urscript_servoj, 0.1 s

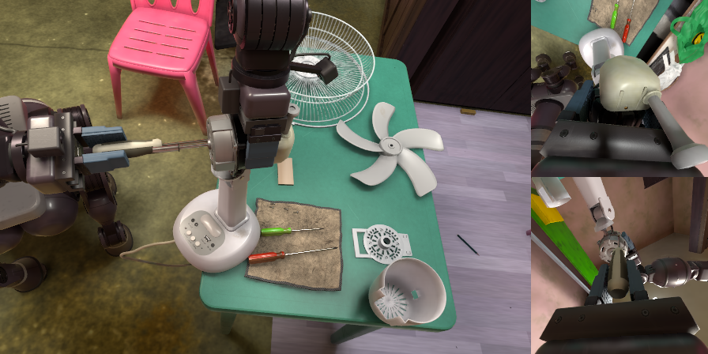R joints 108 2 -114 88 -45 -47 -14, 463 340 1034, 22 98 -4, -96 22 19, 25. L joints 64 102 -71 104 105 -59 93, 531 516 1053, 20 -12 -97, 96 -20 22, 74. Torso joints 247. Camera 788 368 1447, -42 30 -86, 43 90 10
servoj([1.8891, 0.0350, -1.9917, 1.5423, -0.7911, -0.8123, -0.2409]) # right
rq_move(187) # right
servoj([1.1145, 1.7834, -1.2435, 1.8148, 1.8239, -1.0304, 1.6214]) # left
rq_move(53) # left
set_torso([0.247])

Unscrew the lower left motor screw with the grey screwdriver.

servoj([1.9285, 0.0198, -2.0317, 1.5517, -0.7805, -0.8616, -0.3412]) # right
rq_move(255) # right
servoj([1.1193, 1.7806, -1.2379, 1.8081, 1.8542, -1.0471, 1.6209]) # left
rq_move(79) # left
